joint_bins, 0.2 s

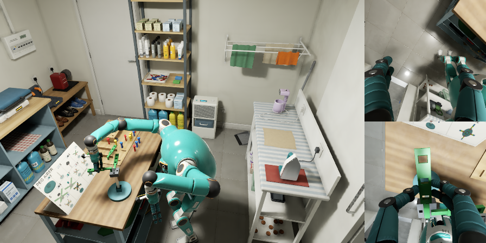R joints 126 37 -74 60 -76 101 -23, 580 -38 1071, 1 2 -100, -25 -97 -2, 20, tips 0 -19 145, 12 18 146, -12 18 146. L joints 69 127 -24 112 -52 102 -66, 321 421 1130, 0 0 -100, 0 -100 0, 126, tips 0 75 145, 12 -74 147, -12 -74 147. Torso joints 421. Base. Camera 418 1154 2201, -28 -77 -58, -94 35 -2

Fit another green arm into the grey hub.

127 128 128 128 128 127 128 10 128 128 128 128 128 128 128 128 128 128 128 128 128 128 128 128 255 128 128 128 128 128 128 128 128 128 128 128 128 128
